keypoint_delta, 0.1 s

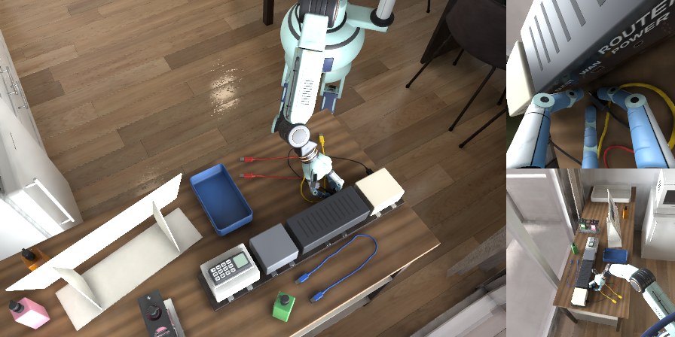R 252 1166 615, 54 77 -34, -65 64 42, 26, tips 0 -21 146, 18 10 146, -19 11 146. Base. Camera 1190, 0 86 51, 100 0 0

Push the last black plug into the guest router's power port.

R498503501503497498497503502t500499501i501500501m499500501
